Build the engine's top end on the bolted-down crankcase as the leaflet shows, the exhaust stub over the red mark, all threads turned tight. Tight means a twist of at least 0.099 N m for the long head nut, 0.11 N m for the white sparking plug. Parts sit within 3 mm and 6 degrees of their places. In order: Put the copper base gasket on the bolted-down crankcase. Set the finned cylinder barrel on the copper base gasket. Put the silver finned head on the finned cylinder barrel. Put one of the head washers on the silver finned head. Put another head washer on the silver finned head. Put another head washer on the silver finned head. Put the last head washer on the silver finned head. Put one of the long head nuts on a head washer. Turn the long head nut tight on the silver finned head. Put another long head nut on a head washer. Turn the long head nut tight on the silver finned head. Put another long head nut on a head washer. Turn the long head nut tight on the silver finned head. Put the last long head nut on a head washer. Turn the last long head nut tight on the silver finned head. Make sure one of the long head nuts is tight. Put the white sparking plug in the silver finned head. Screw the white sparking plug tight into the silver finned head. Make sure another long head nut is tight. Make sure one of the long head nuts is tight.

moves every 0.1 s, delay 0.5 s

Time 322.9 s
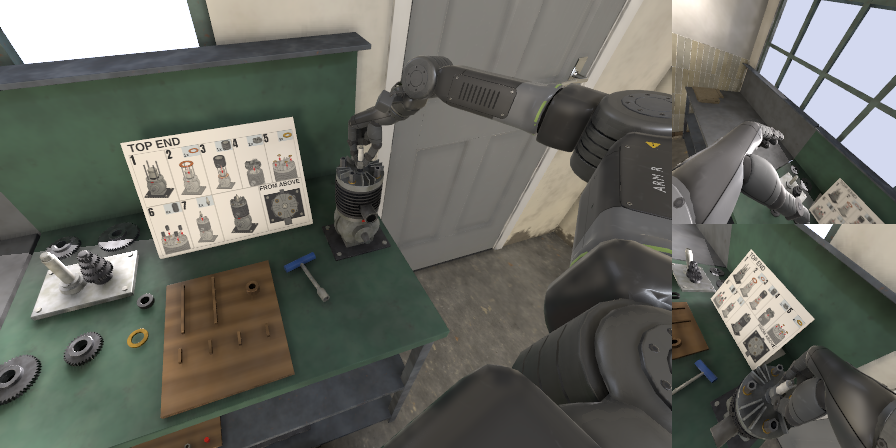C545 R515602403492599490425500566003t517533623i517557625m507545563r490543556l478542550e588549334 L387509242507544590600503491096t515512623i521394624m504394625r487393622l472396602e408539135 E466545

hold
hold
hold
hold
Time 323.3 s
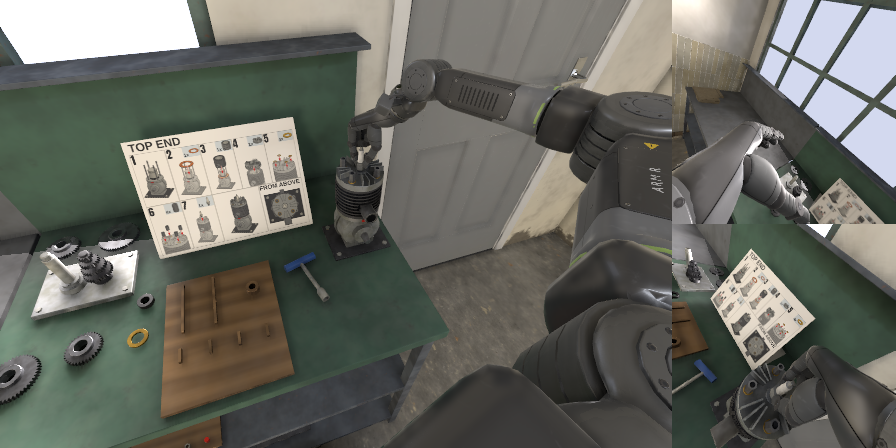C545 R515602403492599491425500566004t516533623i516558625m506545562r490543556l478542550e588550334 L387509242507543590600503491096t515512623i521394624m504394625r487393622l472396602e408539135 E466545

R500501499
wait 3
R501501500
R500501500
hold
R499501500
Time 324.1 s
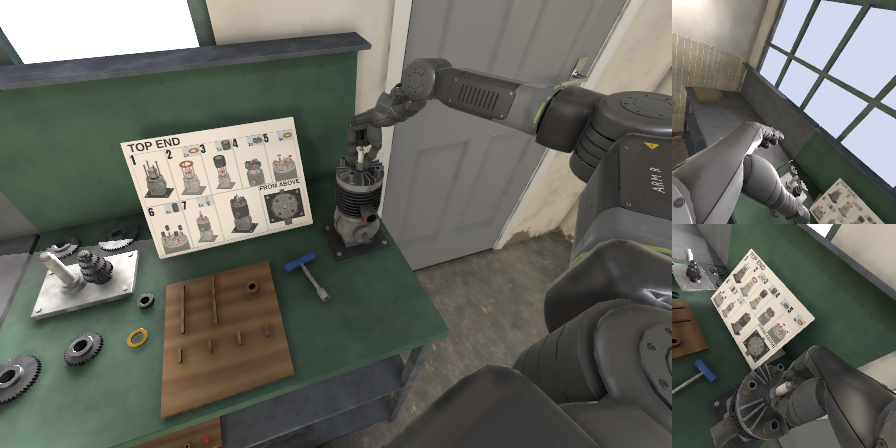C545 R515602403492599491425500566007t516530624i516560626m506545562r490543556l478542550e588550334 L387509242507544590600503491096t515512623i521394624m504394625r487393622l472396602e408539135 E466545

hold
R498501500
R498501499
R499501498
hold
R500501499499500500500t505529489
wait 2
R500500499
hold
